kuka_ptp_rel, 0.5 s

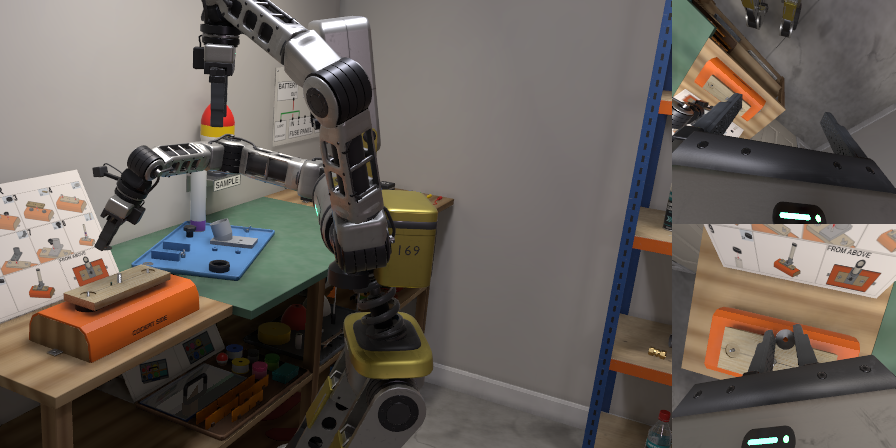R joints 97 33 -90 92 -109 83 68, 569 -148 176, 45 -7 -89, -15 -99 0, 26. L joints 168 22 -124 74 155 -115 45, 308 147 514, 0 0 -100, 0 100 0, 110. Torso joints 408. Base. Camera 241 1430 696, -11 -95 -28, -99 10 7

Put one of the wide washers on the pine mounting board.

R: PTP_REL {A1 -2.76, A2 -10.32, A3 -1.67, A4 -3.78, A5 0.29, A6 -7.23, A7 -7.97}
R: GRIP(0.4)
L: PTP_REL {A1 -0.03, A2 -0.14, A3 0.03, A4 -0.31, A5 0.02, A6 -0.18, A7 -0.05}
SET_torso({t1 -0.9})
